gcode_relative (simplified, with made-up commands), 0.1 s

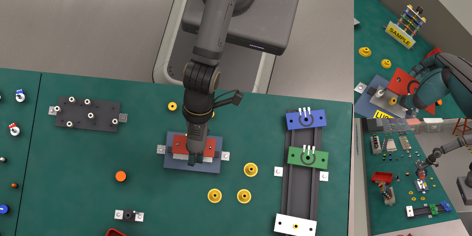R 507 40 118, 1 11 -99, 100 2 1, 39, tips 12 12 104, 18 63 105, 3 65 105. Base. Camera 703 50 1344, -20 -6 -98, -27 96 -1

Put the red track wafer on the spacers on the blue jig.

G91 G1 X0.0 Y0.0 Z0.0 A0.0 B0.0 C0.0 S24.6
